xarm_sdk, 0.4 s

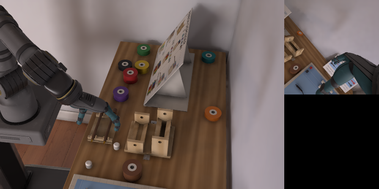R 437 -244 378, 0 0 -100, 100 0 0, 81, tips 13 -10 103, 18 89 104, 3 90 105. Base. Camera 616 -776 1024, -8 71 -70, 99 12 0
arm.set_servo_cartesian([437.4, -244.3, 378.0, 180.0, 0.0, 90.0])
arm.set_gripper_position(850)
arm.move_thumb(12.6, -10.3, 103.3)
arm.move_index(17.8, 89.0, 104.3)
arm.move_middle(3.4, 89.6, 105.3)
base.move(0.0, 0.0, 0.0)

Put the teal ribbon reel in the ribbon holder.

arm.set_servo_cartesian([436.9, -244.1, 397.1, 180.0, 0.0, 90.0])
